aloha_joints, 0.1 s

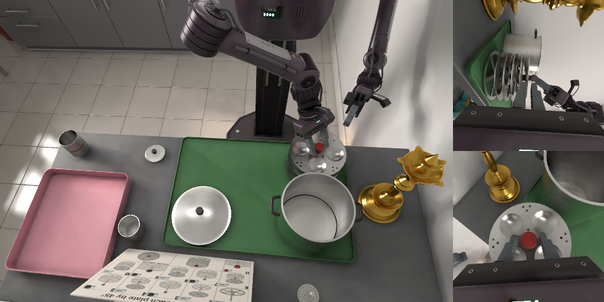R joints 102 -6 -122 104 -42 -26 -24, 408 144 157, 41 34 -85, 64 -77 0, 44. L joints -64 29 6 112 -3 45 105, 285 251 131, 90 -44 0, 0 0 100, 8. Torso joints 819. Base. Camera 890 -46 996, -47 -11 -88, -10 99 -7
[-1.117, 0.507, 0.098, 1.953, -0.051, 0.787, 1.835, 0.08, 1.776, -0.102, -2.133, 1.814, -0.737, -0.449, -0.426, 0.40, 0.819, 0.000, 0.000, 0.000]

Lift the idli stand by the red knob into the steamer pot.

[-1.117, 0.506, 0.097, 1.953, -0.051, 0.787, 1.835, 0.08, 1.776, -0.102, -2.131, 1.816, -0.740, -0.449, -0.423, 0.04, 0.819, 0.000, 0.000, 0.000]
